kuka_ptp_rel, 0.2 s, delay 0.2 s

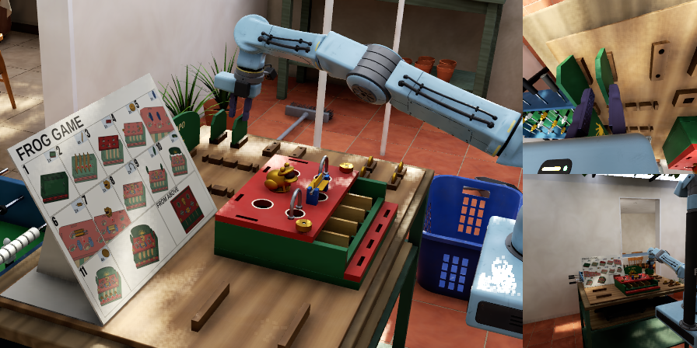R joints 3 71 -44 30 -107 -98 97, 776 -159 89, 9 0 -100, -100 1 -9, 23. Torso joints 532. Camera 147 1438 730, 31 -85 -42, -93 -36 5

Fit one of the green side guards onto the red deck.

PTP_REL {A1 0.12, A2 0.55, A3 0.01, A4 -0.45, A5 0.04, A6 0.25, A7 0.06}
